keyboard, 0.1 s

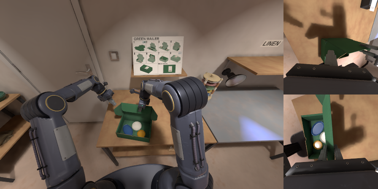R -11 559 451, -21 98 3, 17 0 99, 21. L -212 549 490, 49 87 -8, 85 -50 -14, 0. Base. Camera 767, 0 68 74, 100 0 0

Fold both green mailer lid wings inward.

R> r5 s3 z40
